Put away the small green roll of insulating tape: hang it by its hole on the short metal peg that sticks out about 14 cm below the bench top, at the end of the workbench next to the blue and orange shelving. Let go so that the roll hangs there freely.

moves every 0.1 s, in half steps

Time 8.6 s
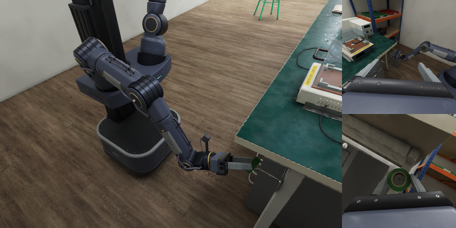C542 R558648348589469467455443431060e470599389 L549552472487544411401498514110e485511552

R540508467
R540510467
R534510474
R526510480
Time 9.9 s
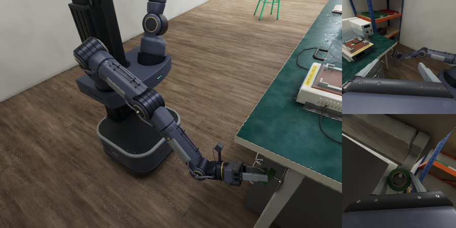C542 R567652340589469467455443431068e470615393 L549552472486544411401498514110e485511552

hold
hold
hold
R498498501
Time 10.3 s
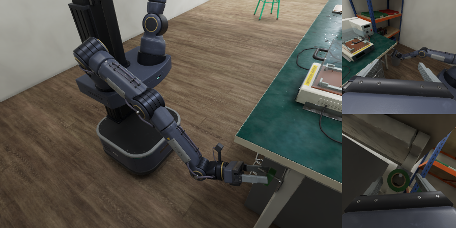C542 R567652340589469467455443431092e470615393 L549552472486544411401498514110e485511552

R485496510
R469494525
R446488542e507432483
R427486557
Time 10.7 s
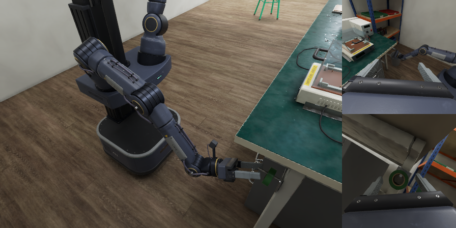C542 R561651345589469467455443431092e470605390 L549552472486544411401498514110e485511552

R420486562
R420486562
R440488546
R463492530
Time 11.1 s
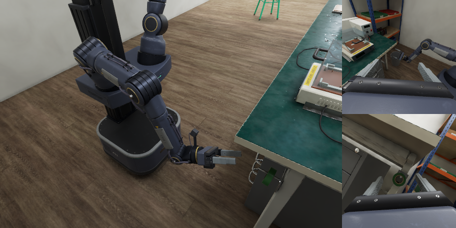C542 R545648357589470466455443431092e469592387 L549552472486544411401498514110e485511552

R484496512
R495498505
hold
hold
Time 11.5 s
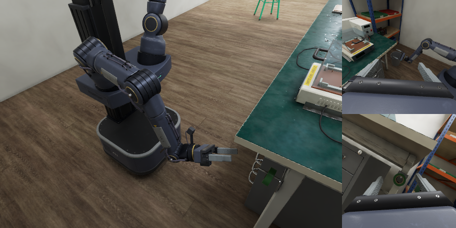C542 R543648359589469467455443431092e469592387 L549552472486544411401498514110e485511552

hold
hold
hold
R500500500
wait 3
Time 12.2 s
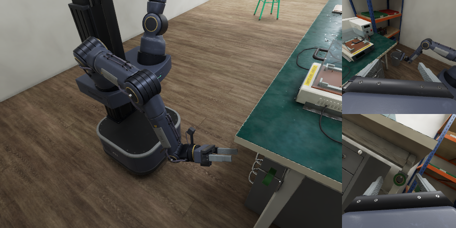C542 R544648359589469467455443431092e469592387 L549552472486544411401498514110e485511552

hold
hold
hold
hold
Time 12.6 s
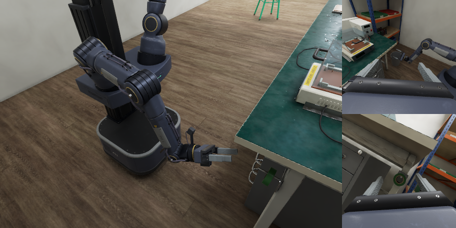C542 R544648359589469467455443431092e469592387 L549552472486544411401498514110e485511552

hold
hold
hold
hold
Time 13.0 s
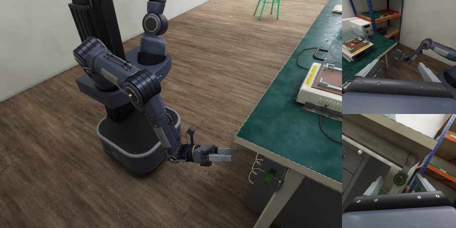C542 R544648359589469467455443431092e469592387 L549552472486544411401498514110e485511552

done
